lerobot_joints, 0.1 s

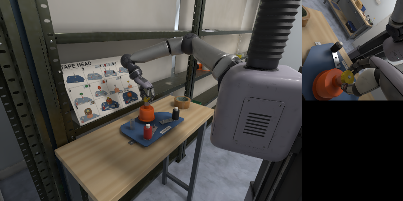R joints 118 45 45 81 -46 -103 -149, 435 -247 1042, -1 1 -100, -99 13 1, 28, tips 12 18 105, 20 59 105, 5 58 105, -8 34 55. Torso joints 845. Base. Camera 148 439 1370, 33 -85 -41, -93 -37 2
{"j1.pos": 118.4, "j2.pos": 44.6, "j3.pos": 45.4, "j4.pos": 81.3, "j5.pos": -45.9, "j6.pos": -103.2, "j7.pos": -149.0, "grip.pos": 34, "thumb_x.pos": 11.8, "thumb_y.pos": 18.3, "thumb_z.pos": 104.5, "index_x.pos": 19.8, "index_y.pos": 58.9, "index_z.pos": 105.3, "middle_x.pos": 5.1, "middle_y.pos": 58.2, "middle_z.pos": 105.5, "ring_x.pos": -8.1, "ring_y.pos": 33.7, "ring_z.pos": 55.1, "t1.pos": 844.8, "forward.pos": 0.0, "left.pos": 0.0, "turn_left.pos": 0.0}

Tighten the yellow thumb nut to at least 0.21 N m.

{"j1.pos": 120.0, "j2.pos": 49.4, "j3.pos": 43.6, "j4.pos": 81.3, "j5.pos": -38.8, "j6.pos": -96.7, "j7.pos": -132.7, "grip.pos": 34, "thumb_x.pos": 12.2, "thumb_y.pos": 17.2, "thumb_z.pos": 104.5, "index_x.pos": 19.8, "index_y.pos": 59.9, "index_z.pos": 105.3, "middle_x.pos": 5.1, "middle_y.pos": 55.2, "middle_z.pos": 105.5, "ring_x.pos": -8.1, "ring_y.pos": 33.8, "ring_z.pos": 54.6, "t1.pos": 844.8, "forward.pos": -0.1, "left.pos": 0.0, "turn_left.pos": 0.0}
